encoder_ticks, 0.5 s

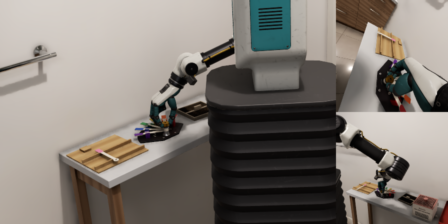R joints -29 54 106 55 -34 -11, 322 -416 51, 0 0 -100, 94 35 0, 17, tips 14 29 124, 24 62 125, 6 61 125, -10 41 57, -22 41 51. Torso joints 445. Base. Camera 80 1389 840, 12 -92 -38, -99 -9 -9
1715,2659,3258,2674,1656,1920,17,14,29,124,24,62,125,6,61,125,-10,41,57,-22,41,51,445,0,0,2048

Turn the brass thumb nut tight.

1745,2439,3291,2097,1467,2583,2,17,42,120,23,54,123,5,55,122,-10,42,56,-21,41,51,445,0,0,2048
